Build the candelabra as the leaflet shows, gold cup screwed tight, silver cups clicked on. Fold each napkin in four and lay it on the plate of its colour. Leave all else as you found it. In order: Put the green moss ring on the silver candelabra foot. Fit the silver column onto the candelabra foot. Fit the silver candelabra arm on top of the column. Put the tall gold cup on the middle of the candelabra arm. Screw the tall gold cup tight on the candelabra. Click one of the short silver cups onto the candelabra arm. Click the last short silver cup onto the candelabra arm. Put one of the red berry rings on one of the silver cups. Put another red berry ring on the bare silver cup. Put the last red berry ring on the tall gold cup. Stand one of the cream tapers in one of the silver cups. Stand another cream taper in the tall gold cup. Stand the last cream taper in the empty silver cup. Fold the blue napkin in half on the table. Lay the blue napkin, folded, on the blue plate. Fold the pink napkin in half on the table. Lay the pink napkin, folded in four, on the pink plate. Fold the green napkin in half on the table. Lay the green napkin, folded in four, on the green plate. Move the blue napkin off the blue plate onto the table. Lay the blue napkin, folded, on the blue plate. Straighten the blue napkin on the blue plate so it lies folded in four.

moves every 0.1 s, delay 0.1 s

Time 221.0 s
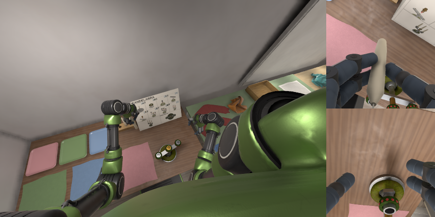C558 R557708340485598491558502418063t500459645i512539647m488540647e542654250 L453675339497600498570504571007t500513645i512488646m488489646e445653248 E480558

R525504500498514502500 L557496490500513499500i500508497
R517503500498510501500 L557496490500513499500
R510501500 L557496491500514500500t500492497m500506498
L557496491500515500500t500493497m500505498
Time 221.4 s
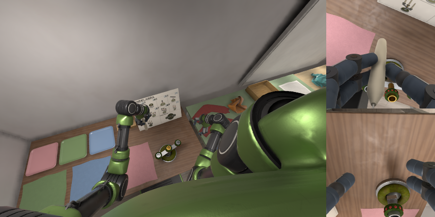C558 R565710341481598491544501410063t500459645i512539647m488540647e542655254 L472674336497600498580504560007t500513645i512488646m488489646e448653248 E480558

L557497490500517499500
L557497489500519499500
L556499486500517499500
L556501485500513499500
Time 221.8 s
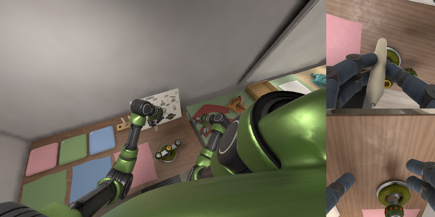C558 R566710341481598491543500410063t500459645i512539647m488540647e542655254 L490673334496600499590504543007t500513645i512488646m488489646e453652251 E480558

L555503482500510499500t500492497
L554505480500509499500
L553508477500509500500t500493497
L551510475500509500500t500492497m500506498
